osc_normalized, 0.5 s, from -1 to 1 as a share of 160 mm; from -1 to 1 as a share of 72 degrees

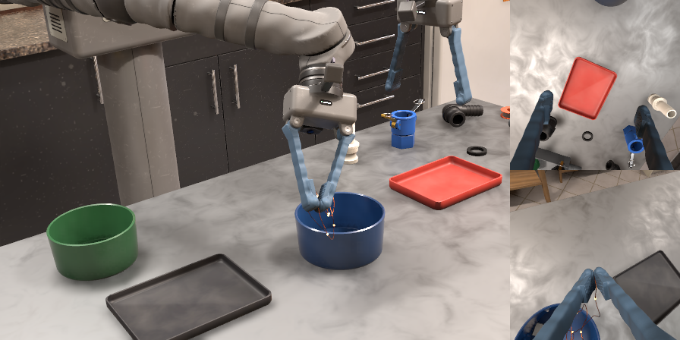R 783 -82 939, 47 -45 -76, -38 -88 29, 0. L 663 259 994, 0 0 -100, -98 -22 0, 124. Camera 1473 -610 1380, -78 48 -41, 56 83 -7

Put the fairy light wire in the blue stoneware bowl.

[-0.168, 0.326, -0.086, 0.034, -0.021, -0.007, 1.00, 0.000, 0.000, 0.000, 0.000, 0.000, 0.000, -0.99]
